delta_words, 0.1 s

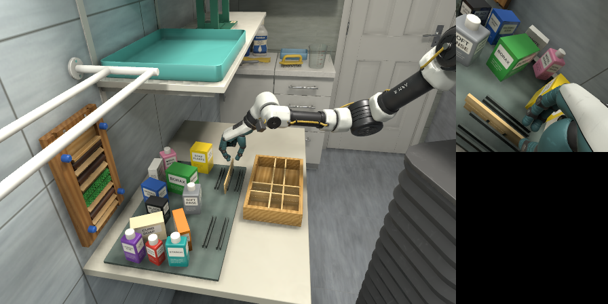R 4 598 910, -4 100 -1, -100 -4 8, 15, tips 15 32 124, 23 62 125, 6 62 125, -10 40 66, -21 39 59. Base. Camera 696, -1 54 84, 100 2 0

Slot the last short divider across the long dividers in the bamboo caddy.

R left 8 down 16 away 11 cw 6 open 1t500500500i500500500m500501500r500500500l500500500
